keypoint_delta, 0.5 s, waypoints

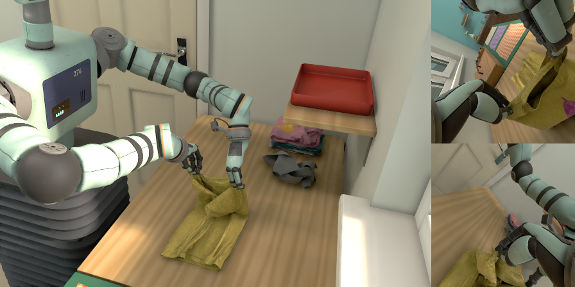R -46 575 799, 23 97 7, 43 -17 89, 0, tips 10 40 102, 17 44 105, 3 44 104. L 76 579 756, 26 97 -1, 25 -6 97, 0, tips 14 -35 103, 17 -48 105, 3 -46 105. Base. Camera 723, 1 52 86, 100 -2 0

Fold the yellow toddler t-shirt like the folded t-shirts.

R473520429503500516503497515t503503499i500495498m501499500 L470520434512495511513498511t501483493i499515494m501505498 B500500500
